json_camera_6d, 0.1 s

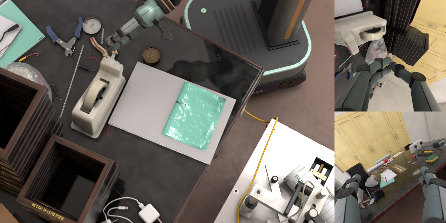R -243 -707 1493, -77 63 -14, -56 -54 63, 126, tips 0 -75 146, 12 74 147, -12 74 147. L -136 -172 1388, -79 60 13, -9 10 -99, 0, tips 0 6 145, 12 -5 146, -12 -5 146. Camera 1453, 0 -33 -94
{"right": {"position": [-0.243, -0.707, 1.493], "rotation": [-0.319, -0.565, -0.761, -0.558, -0.537, 0.633], "gripper": 0.126, "thumb": [0.000, -0.075, 0.146], "index": [0.012, 0.074, 0.147], "middle": [-0.012, 0.074, 0.147]}, "left": {"position": [-0.136, -0.172, 1.388], "rotation": [0.608, 0.793, 0.023, -0.089, 0.097, -0.991], "gripper": 0.000, "thumb": [0.000, 0.006, 0.145], "index": [0.012, -0.005, 0.146], "middle": [-0.012, -0.005, 0.146]}}

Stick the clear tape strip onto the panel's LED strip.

{"right": {"position": [-0.243, -0.706, 1.493], "rotation": [-0.318, -0.565, -0.762, -0.558, -0.538, 0.632], "gripper": 0.126, "thumb": [0.000, -0.075, 0.146], "index": [0.012, 0.074, 0.147], "middle": [-0.012, 0.074, 0.147]}, "left": {"position": [-0.121, -0.152, 1.385], "rotation": [0.622, 0.762, 0.181, -0.007, 0.236, -0.972], "gripper": 0.000, "thumb": [0.000, -0.006, 0.139], "index": [0.012, 0.005, 0.141], "middle": [-0.012, 0.004, 0.142]}}
